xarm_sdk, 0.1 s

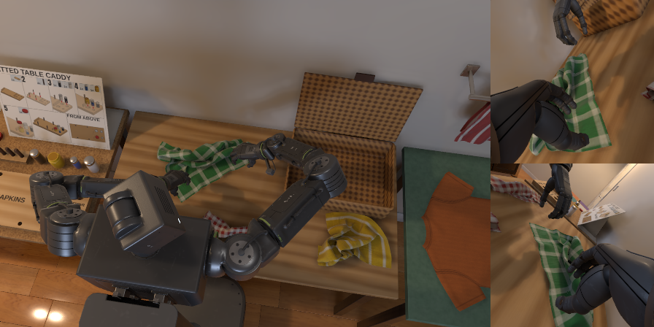R 500 -148 104, 2 17 -98, 9 98 17, 39, tips 12 14 104, 18 65 105, 3 65 105, -10 66 102, -23 67 92. L 381 54 84, 7 -4 -100, -86 50 -9, 40, tips 12 -13 105, 18 -66 105, 4 -66 105, -11 -66 103, -23 -68 92. Base. Camera -160 -248 1420, 45 6 -89, 14 -99 1
right.set_servo_cartesian([500.3, -148.2, 103.7, 169.9, 0.1, 174.9])
right.set_gripper_position(412)
right.move_thumb(12.5, 13.7, 104.5)
right.move_index(17.8, 65.2, 105.2)
right.move_middle(3.1, 65.5, 105.4)
right.move_ring(-10.4, 65.8, 101.9)
right.move_little(-23.2, 67.4, 91.7)
left.set_servo_cartesian([381.2, 53.5, 84.1, -175.1, 0.0, -120.1])
left.set_gripper_position(426)
left.move_thumb(11.8, -12.9, 105.0)
left.move_index(18.1, -66.1, 104.6)
left.move_middle(3.7, -65.6, 105.0)
left.move_ring(-10.8, -65.9, 102.5)
left.move_little(-23.3, -67.9, 91.7)
base.move(0.0, 0.0, 0.0)

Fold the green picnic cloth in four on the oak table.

right.set_servo_cartesian([500.6, -148.1, 102.9, 169.9, 0.1, 174.9])
right.set_gripper_position(410)
right.move_thumb(12.6, 13.5, 104.5)
right.move_index(17.8, 65.3, 105.3)
right.move_middle(3.1, 65.5, 105.3)
right.move_ring(-10.4, 66.0, 102.0)
right.move_little(-23.2, 67.5, 91.7)
left.set_servo_cartesian([382.1, 53.0, 80.9, -175.5, 0.1, -120.6])
left.set_gripper_position(425)
left.move_thumb(11.6, -13.0, 105.0)
left.move_index(18.5, -66.0, 104.7)
left.move_little(-23.2, -67.9, 91.6)
